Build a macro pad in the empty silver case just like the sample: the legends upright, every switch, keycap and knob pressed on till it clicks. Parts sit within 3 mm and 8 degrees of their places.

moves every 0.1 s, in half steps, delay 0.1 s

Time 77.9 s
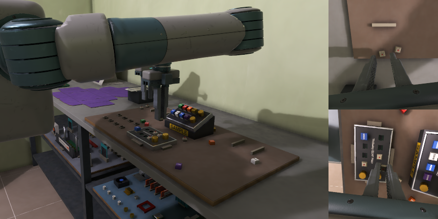C516 R495574486500600499581500558015e541496415 L481582590500600500430500429032e398511568

R462504524
R475502514500496500500
R485500508
hold
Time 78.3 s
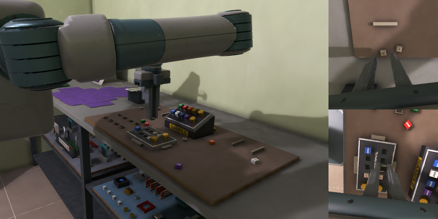C516 R490575489500600500579500561015e538497420 L481582591500600500430500429032e398511568

hold
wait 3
R502500496 L502496496
R503500494 L503496494
hold
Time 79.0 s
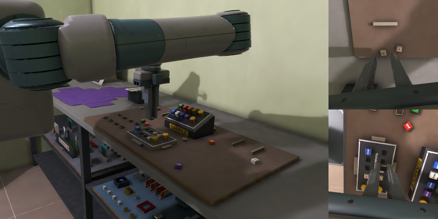C516 R490575490500600500579500561015e538497420 L481582591500600500430500429032e399511568

hold
R499498496
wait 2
R497512497 L499498496
R497526497 L499500496
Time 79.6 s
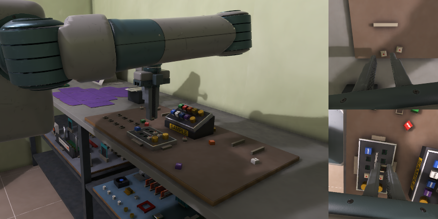C516 R490575489500600500579500561015e538497420 L482582590500600500430500429032e399511568

R497540497 L497504497
R499546499 L499506499
R500544497 L497508497
R499536499503498500500 L499510496
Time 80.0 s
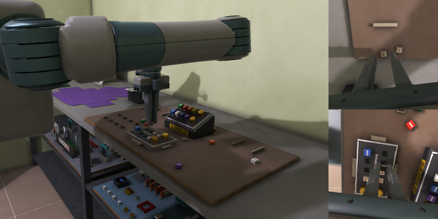C516 R490582489500600499579500561015e538502421 L481583590500600500430500429032e399512568

R500526497 L499512496
R499520496 L499514496
R500516497500500500500 L500516497
R500514497 L500516497
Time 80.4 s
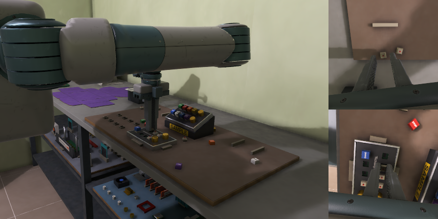C516 R490587489500600500579500561015e538505421 L481585590500600500430500429032e399513568

R500516497 L499516499
R500522497 L499516499
R499522499 L500514497
R499522499 L500512497
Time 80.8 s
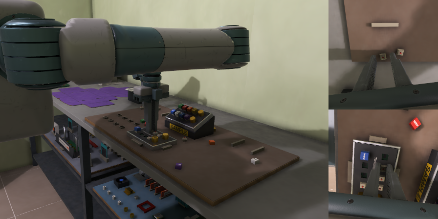C516 R490589489500600500579500561015e538506421 L481589590500600500430500429032e399515568

R500516497 L500512497
R500510497 L500512500500500500489
R500504497 L500508500
R500500497
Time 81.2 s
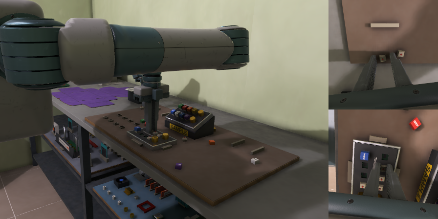C516 R490589489500600500579500561015e538506421 L481591590500600500430500429021e399516568

R500498497 L500498497
hold
hold
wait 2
R499498499500500500510 L500498497500500500497
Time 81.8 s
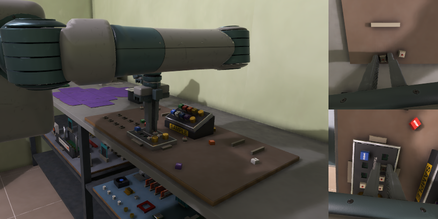C516 R490589489500600500579500561015e538506421 L481591590500600500430500429021e399516568

R499498499500500500508
hold
hold
R499490496 L497498497500500500497
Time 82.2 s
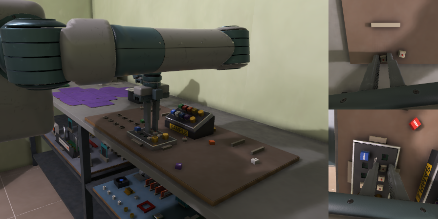C516 R490589489500600500579500561023e538506421 L482591590500600500430500429018e399516568

R499476496e499482501
R504452499501498499506 L497498497500500500495
R513428502501496499500 L500498497500500500497
R534410507500486500500 L500490497500500500493
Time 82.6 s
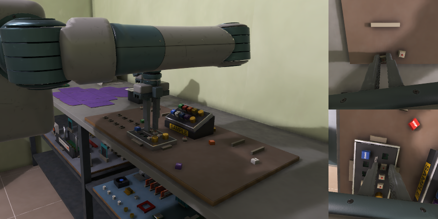C516 R490584489500600500579500562029e538501420 L481592590500600500430500429015e399516568

R564400517500470500500 L500474497501500499493
R595402528500454500500 L501452486501500499493
R617416531500444500500 L500436467
R631434535500438500500 L502430434500502500500e497466503
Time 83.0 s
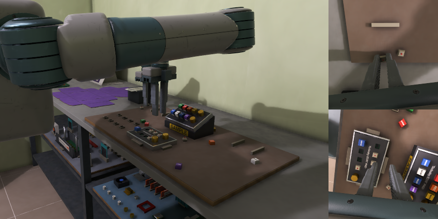C516 R502568493500600500566500575029e540493416 L481587589501600500430501429014e398513568

R640452538500436500500 L504432397499504501500e500464503
R645466541500436500500 L504444367499506501500
R648480542500438497500 L505456350499506501500
R646492543500438497500 L504468343499506501500
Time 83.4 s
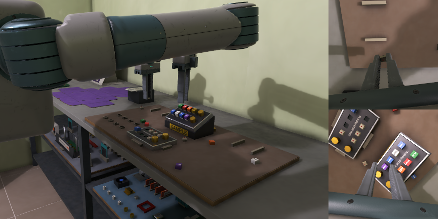C516 R525560500499600500534501594029e539493416 L482577572501600501428501430014e396508569

R646506543502438496500 L505476339499506501500
R630532536500442497500 L507484338499508501500
R598564525502452496500 L507490338497508503500e558492483
R559590512502466496500 L507494338497508503500
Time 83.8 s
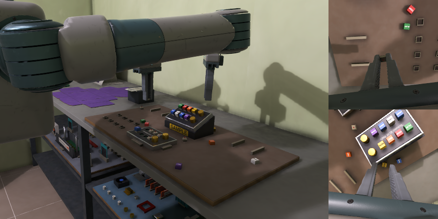C516 R549562508499600500500500600029e536498424 L483573546501600501426502433014e402507567

R525596501 L506498336499506501500
R503588494 L505502339499506501500
R493568493 L504504346497506500500
R493548493 L504506361497506500500
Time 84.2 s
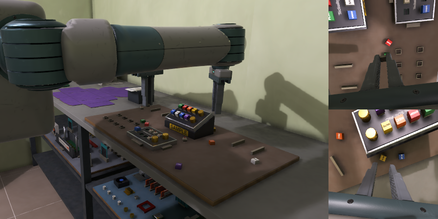C516 R554577508500600500489500599029e536506424 L485573519500600501423501436014e414506563

R494530497 L503508381497506500500
R497516497500500500500 L503510405
L501508426
L500506449500502500500
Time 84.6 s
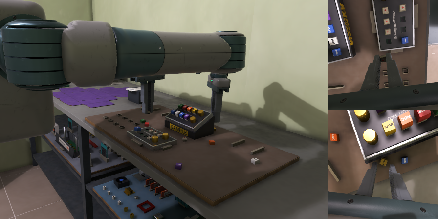C516 R553583508500600500488500599029e537509424 L486574500500600500421500438014e425508558

L499502469
L500502482
hold
hold
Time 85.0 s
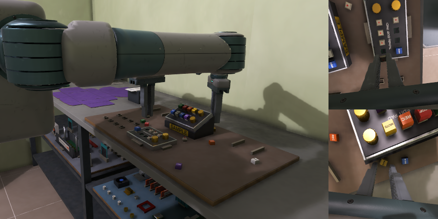C516 R553583508500600500488500599029e537509424 L486575495500600500421500439014e428508556

L499498499
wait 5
L497498500
hold
hold
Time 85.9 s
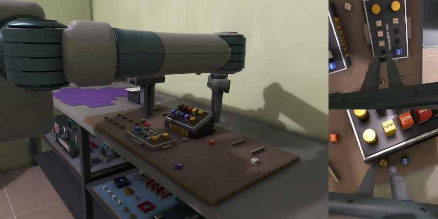C516 R553583508500600500488500599029e537509424 L486575495500600500421500439014e428508556

hold
R499500499 L500512497
L503528497500502500500e503516497
R499504499 L501542499e503522497
R499506499 L500546497
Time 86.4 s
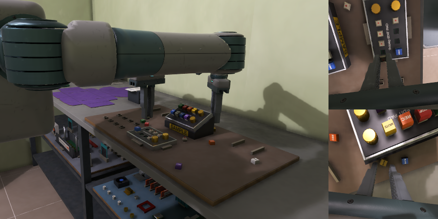C516 R553583508500600500488500599029e537508424 L486578495500600500421500439014e428510556

R496510498 L497546497
R496510498 L499534499
R496512498 L499526499
R497514497 L499520499
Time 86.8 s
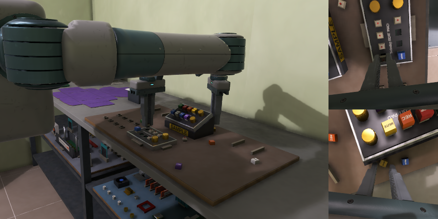C516 R553585508500600500488500599029e537510424 L486585495500600500420500439014e428514556

R500516497 L499516499
R499516499 L499514499
R499518499 L499514499
R499516499 L499516499
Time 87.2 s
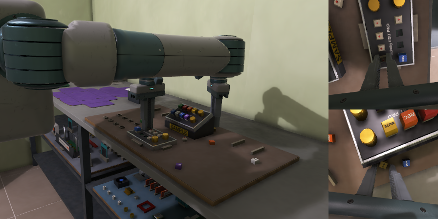C516 R553588508500600500488500599029e536512424 L486588495500600500420500439014e428516556

R500516497 L499522499
R500516497 L499524499
R500514500 L499518499
R500510500 L499510499
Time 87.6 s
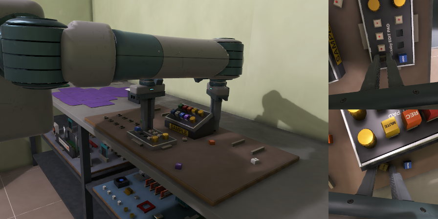C516 R553591508500600500488500599029e536514425 L486588495500600500420500439015e428516556

R500506500 L499506499
L499500499
R500500497
hold
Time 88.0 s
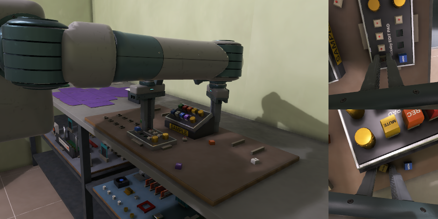C516 R553592508500600500488500599029e536514425 L486588495500600500420500439015e428516556

hold
hold
hold
R497498497500500500496 L499500499500500500510
L499500499500500500508
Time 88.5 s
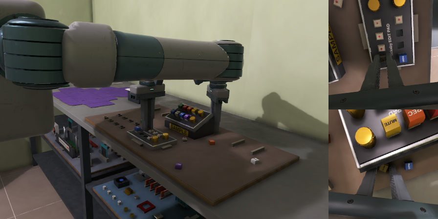C516 R553592508500600500488500599027e536514425 L486588495500600500420500439019e428516556

R499500499500500500497 L499496499
L499484499
R497498500500500500496 L497466503500500500509
L496450522
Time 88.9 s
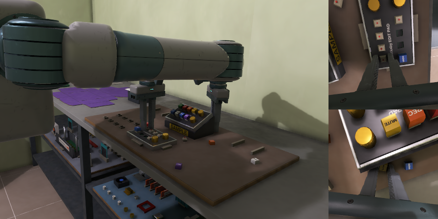C516 R553593508500600500488500599018e536514425 L486587495500600500420500439023e428515556

R497496497500500500495 L492446551
L487454593500502500500
R499496499500500500491 L482466629500506500500
R500484500500500500491 L479480653500508500500e401482546
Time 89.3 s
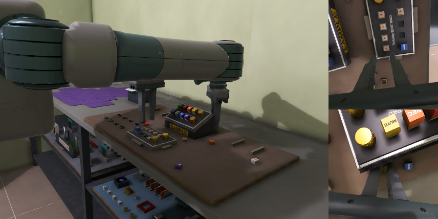C516 R553592508500600500488500599018e536514425 L485579505500600500420500440032e418510561

R503466503500500500491 L478490660500508500500
R507440505 L476496662501508499500
R510416505 L478498660503508500500
R510390505 L478502660503508500500
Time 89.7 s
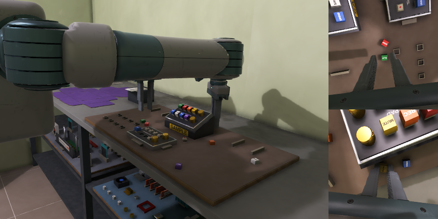C516 R554586509500600500488500599018e536510425 L481578532500600499417500444032e402509568

R503370503500502500500 L478506660503508500500
R475370485500514500500e502424487 L478510655501508499500e453502510
R438384464500530500500 L480510645501508499500
R405416443500546500500 L482510627503508500500
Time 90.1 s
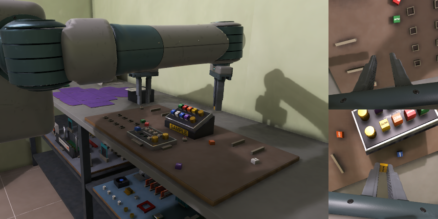C516 R553566509500600500493500600018e537497423 L478579560500600499414499448032e392509570

R385448429501556501500 L486510604503506500500
R375480424500560503500 L490510579
R371502423500562503500 L493508558503504500500
R369522424498564504500 L495506537
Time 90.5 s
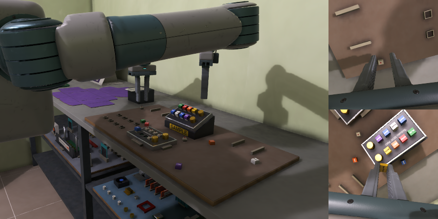C516 R534557498502600501524499597018e542491411 L475581577500600499413499451032e390510570

R371536425498564504500e513502470 L498502521
R379548429498562504500 L498500510
R389556433500558503500 L500498503501500499500
R407560444500550503500
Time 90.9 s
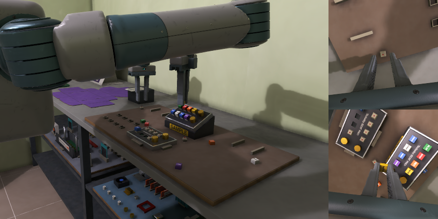C516 R513563486501600500557499582018e544492406 L475582581500600500412500452032e390511570

R424558455500542503500
R445548466500532503500
R462538475500524503500
R475524485501516501500
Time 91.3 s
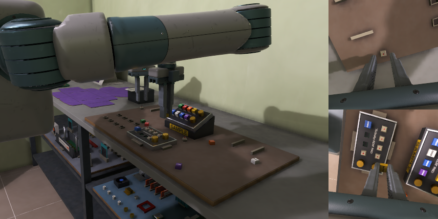C516 R501572479501600500575500566018e544496406 L475582582500600500412500452032e390511570

R485516489500510500500
hold
R496502496500502500500
hold
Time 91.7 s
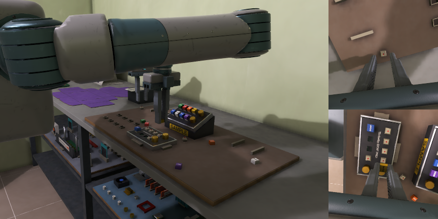C516 R499575478500600500579500561018e544497407 L475582582500600500412500452032e390511570

hold
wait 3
L500496494
hold
hold
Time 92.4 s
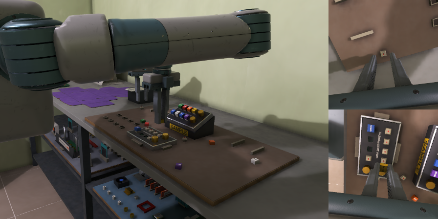C516 R499575478500600500579500561018e544497407 L475582581500600500412500452032e390511570

hold
hold
R499510499 L500500497
R499524499
R499536499 L499504499
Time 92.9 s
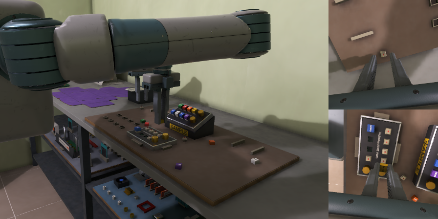C516 R499577478500600500579500561018e544498407 L475582581500600500412500452032e390511570

R500542500 L499506499
R499538499 L499508499
R499530499 L500510497
R500520497 L499512496
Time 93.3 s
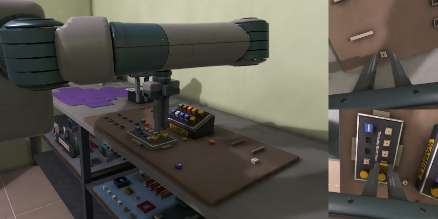C516 R499583478500600500579500561018e544502408 L475584581500600500412500452032e390512570

R500516497 L499514496
R500514497 L497516497
R500514497 L499516499
R500514497 L499516499
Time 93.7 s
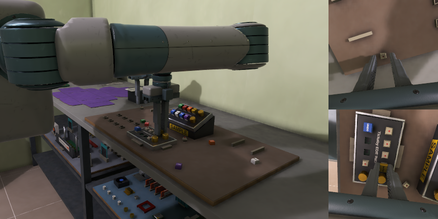C516 R499586478500600500579500561018e544504408 L475587581500600500412500452032e390513570

R499514499 L500516497
R500518497 L500516497
R500520497 L501514499
R500514497 L501512499
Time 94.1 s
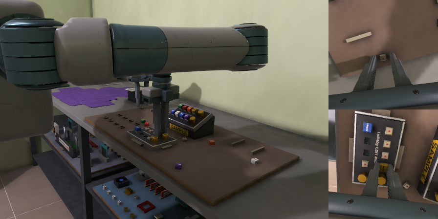C516 R499587478500600500579499561018e544505408 L475590581500600500412500452032e390515570

R500508497 L501510499500500500490
R500502497
R500498497 L500502497
R499496496 L500500497
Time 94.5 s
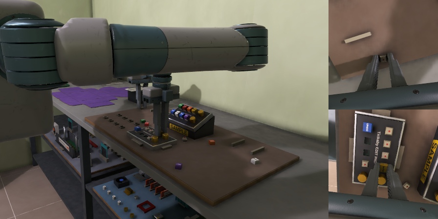C516 R499587478500600500579500561018e544505408 L475591581500600500412500452022e390516570

hold
hold
hold
hold
